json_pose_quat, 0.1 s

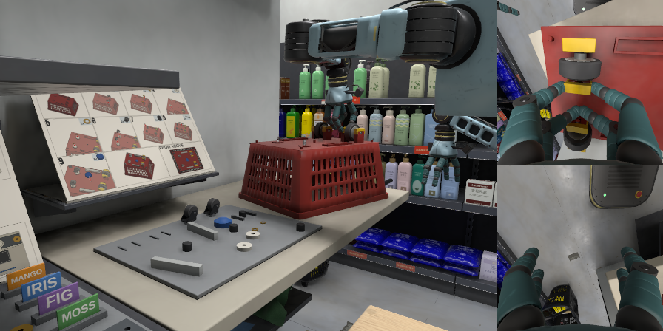R 334 -302 46, 0 0 -100, 0 100 0, 112, tips 19 -66 131, 19 66 131, -19 66 131, -19 -66 131. L 501 7 224, 2 -16 -99, -8 98 -16, 30, tips 19 20 129, 19 -26 131, -19 -5 125, -19 5 125. Base. Camera -363 887 303, 84 -51 -17, -52 -85 0
{"right": {"position": [0.334, -0.302, 0.046], "rotation": [0.001, 0.000, -1.000, 0.000], "gripper": 0.112, "thumb": [0.019, -0.066, 0.131], "index": [0.019, 0.066, 0.131], "middle": [-0.019, 0.066, 0.131], "ring": [-0.019, -0.066, 0.131]}, "left": {"position": [0.501, 0.007, 0.224], "rotation": [0.005, -0.041, 0.996, -0.079], "gripper": 0.030, "thumb": [0.019, 0.020, 0.129], "index": [0.019, -0.026, 0.131], "middle": [-0.019, -0.005, 0.125], "ring": [-0.019, 0.005, 0.125]}, "base": [0.000, 0.000, 0.000]}

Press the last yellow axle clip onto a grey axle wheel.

{"left": {"position": [0.501, 0.007, 0.215], "gripper": 0.015, "thumb": [0.019, -0.008, 0.116], "index": [0.019, 0.020, 0.105], "middle": [-0.019, 0.018, 0.109], "ring": [-0.019, -0.018, 0.109]}}
